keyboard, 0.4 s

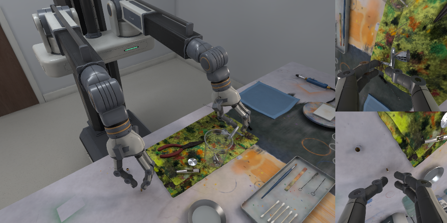R -91 493 328, 23 93 -30, 96 -26 -7, 13, tips 0 -16 145, 12 14 147, -12 14 147. L 213 506 551, 34 91 -23, -75 41 52, 14, tips 0 -4 138, 12 -36 147, -12 -35 147. Camera 543, -2 62 78, 100 3 0

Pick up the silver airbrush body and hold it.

L> a9 f18 w6 i2 j3
